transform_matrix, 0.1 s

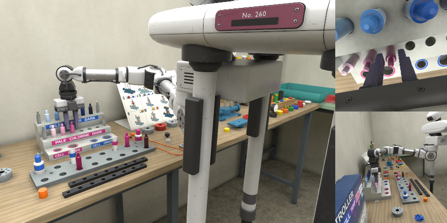R 793 150 942, -1 0 -100, -12 -99 0, 26. Base. Camera -190 576 1292, 67 -69 -28, -72 -69 0
matrix: 0.993 -0.119 -0.005 0.793 -0.119 -0.993 0.002 0.150 -0.006 -0.001 -1.000 0.942; gripper: 0.026
base: 0.000 0.000 0.000

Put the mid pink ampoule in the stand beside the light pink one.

matrix: 0.993 -0.119 -0.006 0.788 -0.119 -0.993 0.002 0.146 -0.006 -0.002 -1.000 0.983
